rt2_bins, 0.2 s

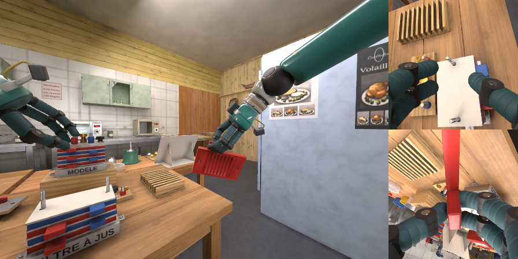R 595 -54 235, 27 63 -73, -93 -2 -37, 5, tips 0 -11 143, 12 12 145, -12 11 145. L 483 295 265, 59 -38 -71, -78 -50 -37, 30, tips 0 24 145, 12 -23 147, -12 -23 147. Base. Head 1 1. Camera 198 1 293, 100 1 -3, 1 -100 0

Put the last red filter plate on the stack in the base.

0 114 163 133 134 98 139 255 128 128 128 128 128 128 128 128 128 128 128 128 128 128 128 195 128 128 128 128 128 128 128 128 128 128 128 128 128 128
